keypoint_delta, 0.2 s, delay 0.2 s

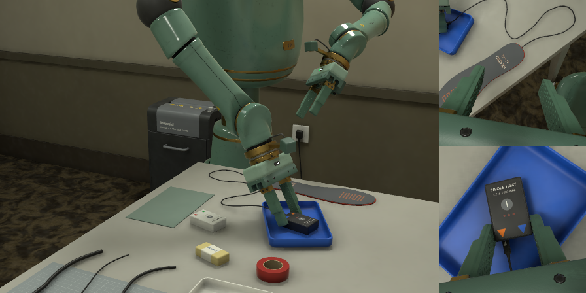R 140 518 1131, 39 87 -32, -63 0 -77, 42. L 214 381 1435, -50 74 -45, -29 35 89, 64. Camera 541, 0 31 95, 100 0 0

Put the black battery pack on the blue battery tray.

R500501500513500519484501483 L500500500
